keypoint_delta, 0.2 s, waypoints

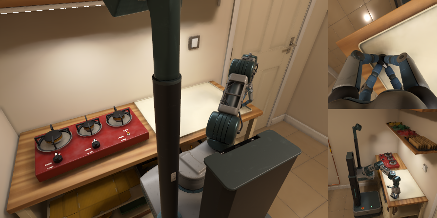R 461 675 1028, 0 100 0, -72 0 69, 30, tips 0 -26 156, 20 0 158, 0 23 156, -15 0 158. Base. Camera 711, -2 57 82, 100 3 0

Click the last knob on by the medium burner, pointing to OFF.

R485474494490500510512500490t500520489i462500474m500470481r536500473 B500500500
